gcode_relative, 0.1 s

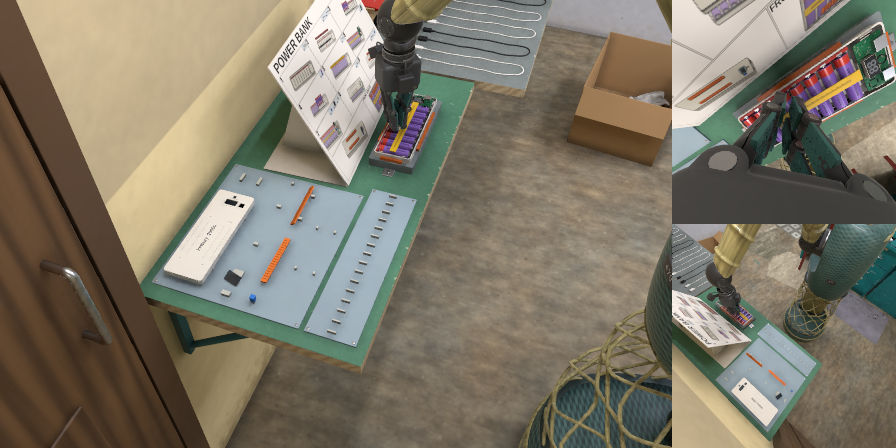R 648 -419 71, 0 0 -100, -92 -39 0, 8. Camera 650 665 926, 8 -67 -74, -100 -9 -3

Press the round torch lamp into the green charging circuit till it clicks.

G91 G1 X-8.1 Y-20.4 Z0.2 A0.4 B-0.2 C-7.0 S5.1
